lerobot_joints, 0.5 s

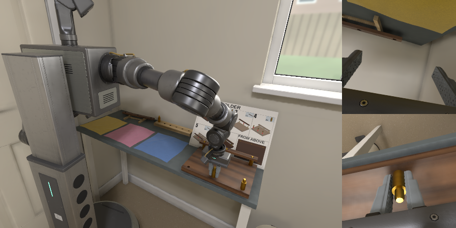R joints 89 123 -122 108 -51 -8 82, 107 -660 46, 12 -3 -99, 19 98 0, 18. L joints -22 0 -10 139 1 -57 -1, 424 188 115, 85 -15 -50, 14 99 -6, 110. Torso joints 783. Base. Camera -560 -684 576, 88 31 -37, 35 -94 3
{"right_j1.pos": 88.9, "right_j2.pos": 122.8, "right_j3.pos": -122.4, "right_j4.pos": 107.6, "right_j5.pos": -50.7, "right_j6.pos": -8.1, "right_j7.pos": 82.1, "right_grip.pos": 17, "left_j1.pos": -21.6, "left_j2.pos": -0.1, "left_j3.pos": -9.6, "left_j4.pos": 138.6, "left_j5.pos": 1.3, "left_j6.pos": -57.0, "left_j7.pos": -1.1, "left_grip.pos": 100, "t1.pos": 782.5, "forward.pos": 0.0, "left.pos": 0.0, "turn_left.pos": 0.0}

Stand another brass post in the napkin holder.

{"right_j1.pos": 89.3, "right_j2.pos": 122.6, "right_j3.pos": -123.0, "right_j4.pos": 107.2, "right_j5.pos": -50.6, "right_j6.pos": -8.1, "right_j7.pos": 82.1, "right_grip.pos": 0, "left_j1.pos": -21.5, "left_j2.pos": -0.1, "left_j3.pos": -9.6, "left_j4.pos": 138.6, "left_j5.pos": 1.3, "left_j6.pos": -57.2, "left_j7.pos": -1.1, "left_grip.pos": 100, "t1.pos": 782.3, "forward.pos": 0.0, "left.pos": 0.0, "turn_left.pos": 0.0}
